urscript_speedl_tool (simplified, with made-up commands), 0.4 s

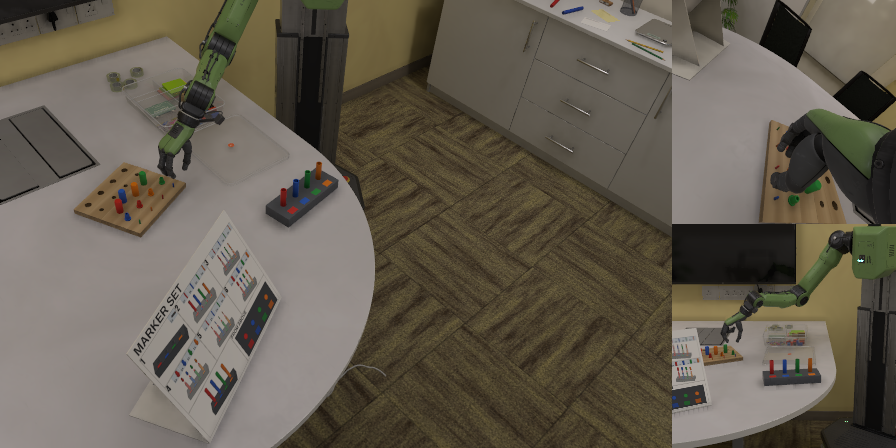R -359 1128 1324, -3 100 -5, -63 -6 -77, 32, tips 15 23 124, 23 70 125, 6 70 125, -10 40 66. Base. Camera 1247, 6 70 71, 100 -8 0

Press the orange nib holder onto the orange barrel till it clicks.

speedl(in_tool([-0.137, 0.117, 0.073, -0.02, -0.02, 0.30]), a=5)
rq_move(171)
set_thumb([0.000, 0.000, 0.000])
set_index([0.000, 0.000, 0.000])
set_middle([0.002, 0.004, 0.001])
set_ring([0.000, 0.000, 0.000])
set_base([0.000, 0.000, 0.000])
